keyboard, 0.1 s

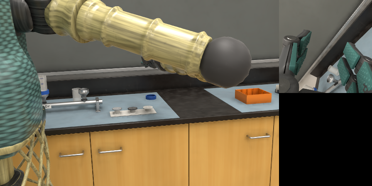R 18 162 1410, -32 0 95, 27 96 9, 60. Base. Camera 1357, -1 23 97, 100 4 0

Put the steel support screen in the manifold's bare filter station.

> a7 f4 w5 k3 j2
